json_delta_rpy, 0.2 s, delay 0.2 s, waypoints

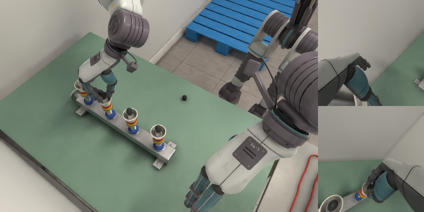R 757 -201 187, 0 2 -100, 84 -54 -1, 8, tips 20 39 153, 34 69 155, 9 67 154. L 729 242 322, 0 0 -100, -100 0 0, 119, tips 21 13 152, 30 -130 154, 6 -130 154. Base. Camera 900 272 794, -35 -43 -83, -77 64 -2

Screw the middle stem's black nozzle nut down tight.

{"right": {"position": {"x": -1.5, "y": 1.3, "z": 0.0}, "rotation": {"roll": -1.0, "pitch": 0.4, "yaw": -49.0}, "grip": 0.00, "thumb": {"thumb_x": 1.8, "thumb_y": 5.6, "thumb_z": -0.9}, "index": {"index_x": -0.8, "index_y": -2.9, "index_z": -0.9}, "middle": {"middle_x": -0.6, "middle_y": -1.2, "middle_z": -0.9}}, "left": {"position": {"x": 0.6, "y": 0.4, "z": 0.3}, "rotation": {"roll": -0.1, "pitch": 0.0, "yaw": 0.0}}, "base": {"forward": 0.5, "left": 0.4, "turn_left": 0.0}}
